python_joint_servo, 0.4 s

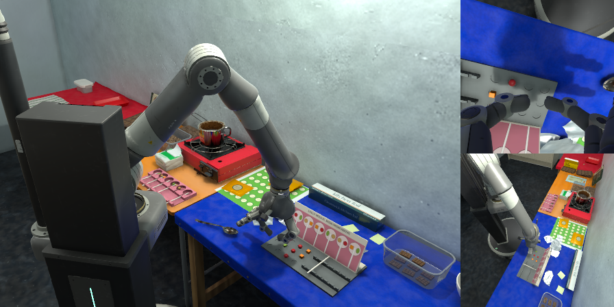R joints 80 35 16 117 -24 36 -128, 250 -428 63, 1 4 -100, 44 90 4, 21, tips 0 -23 158, 30 124 157, 0 21 161, -30 125 157. Torso joints 631. Base. Camera -798 -481 917, 87 17 -46, 18 -98 -1
arm.servo_j([1.401, 0.619, 0.271, 2.035, -0.413, 0.637, -2.236])
arm.gripper.move(0.021)
arm.move_thumb(0.000, -0.023, 0.158)
arm.move_index(0.030, 0.124, 0.157)
arm.move_middle(0.000, 0.021, 0.161)
arm.move_ring(-0.030, 0.125, 0.157)
torso.move(0.631)
base.move(0.000, 0.000, 0.000)

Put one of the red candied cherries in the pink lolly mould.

arm.servo_j([1.462, 0.711, 0.251, 1.946, -0.434, 0.629, -2.306])
arm.move_middle(0.000, 0.020, 0.161)
arm.move_ring(-0.030, 0.124, 0.157)
